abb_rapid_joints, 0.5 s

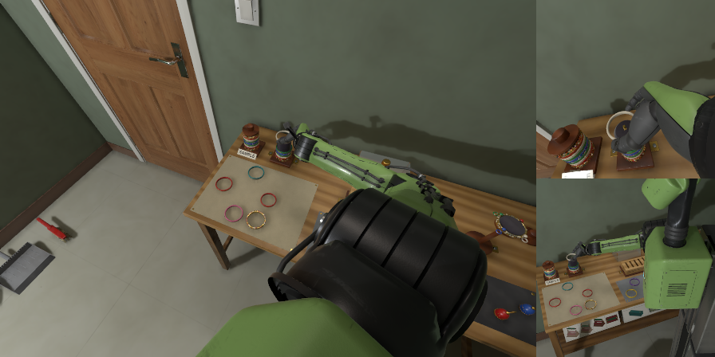R joints -9 52 88 -44 130, 498 -568 129, 73 4 -68, 4 -100 0, 41, tips 16 8 125, 15 85 125, 7 44 68, -10 41 61. Torso joints 771. Base. Head -46 54. Camera 101 -54 735, 41 -43 -80, -72 -69 0
MoveAbsJ [-9.1,52.2,87.7,-44.2,129.6], vmax, fine, tool0;
g_MoveTo 41.1;
Set_thumb [16.0,8.1,124.6];
Set_index [15.1,84.7,125.3];
Set_middle [6.6,43.6,68.3];
Set_ring [-9.6,41.5,60.6];
Set_torso [770.7];
Set_base [0.0,0.0,0.0];
Set_head [-46.3,53.5];

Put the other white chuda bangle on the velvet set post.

MoveAbsJ [-8.6,51.2,85.4,-41.7,127.5], vmax, fine, tool0;
g_MoveTo 26.5;
Set_thumb [16.3,11.8,124.6];
Set_index [15.3,80.8,125.4];
Set_middle [6.6,43.6,68.7];
